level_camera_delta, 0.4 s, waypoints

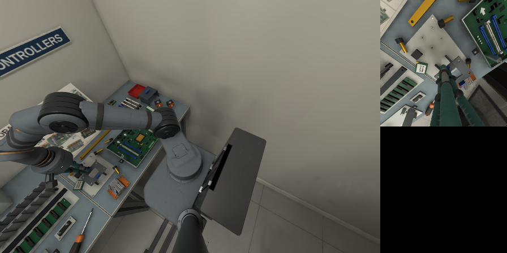R -529 662 136, 2 100 0, 47 -1 88, 5. Base. Camera 751, 0 86 51, 100 0 0

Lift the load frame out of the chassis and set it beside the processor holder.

R494549490499501501496 B500500500
